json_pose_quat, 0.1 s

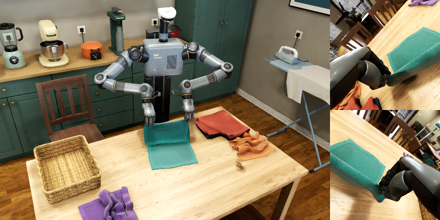R 523 -181 921, 0 -1 -100, 100 0 0, 1, tips 17 32 123, 24 48 124, 6 51 126, -13 48 121. L 522 52 922, 1 0 -100, -100 0 -1, 0, tips 16 -34 124, 24 -49 125, 6 -50 124, -13 -47 121. Base. Camera 1930 -471 1915, -82 22 -53, 24 97 3
{"right": {"position": [0.523, -0.181, 0.921], "rotation": [0.002, 0.709, 0.706, -0.003], "gripper": 0.001, "thumb": [0.017, 0.032, 0.123], "index": [0.024, 0.048, 0.124], "middle": [0.006, 0.051, 0.126], "ring": [-0.013, 0.048, 0.121]}, "left": {"position": [0.522, 0.052, 0.922], "rotation": [0.005, -0.706, 0.709, -0.003], "gripper": 0.000, "thumb": [0.016, -0.034, 0.124], "index": [0.024, -0.049, 0.125], "middle": [0.006, -0.050, 0.124], "ring": [-0.013, -0.047, 0.121]}, "base": [0.000, 0.000, 0.000]}

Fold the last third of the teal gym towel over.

{"right": {"position": [0.528, -0.181, 0.920], "gripper": 0.000, "thumb": [0.021, 0.065, 0.109], "index": [0.022, 0.029, 0.114], "middle": [0.006, 0.038, 0.118]}, "left": {"position": [0.527, 0.053, 0.921], "thumb": [0.021, -0.069, 0.107], "index": [0.022, -0.029, 0.115], "middle": [0.006, -0.040, 0.119], "ring": [-0.012, -0.047, 0.121]}}
